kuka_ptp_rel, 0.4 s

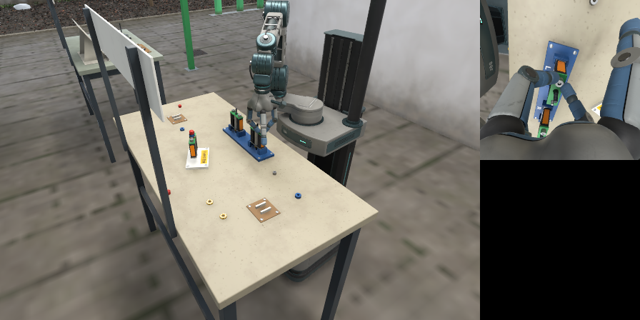R joints 68 -106 -4 124 0 60 73, 346 19 125, 0 0 -100, 82 -58 0, 10, tips 0 -15 157, 113 0 147, 0 14 157, -113 0 147. Torso joints 575. Base. Camera 1042 829 732, -48 -66 -58, -80 60 -2

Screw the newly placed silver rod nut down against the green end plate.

PTP_REL {A1 0.40, A2 -0.61, A3 0.33, A4 -0.30, A5 0.41, A6 0.28, A7 22.63}
GRIP(0.0)
SET_index({index_x -4.9, index_y 0.0, index_z 2.8})
SET_ring({ring_x 3.8, ring_y 0.0, ring_z 2.8})
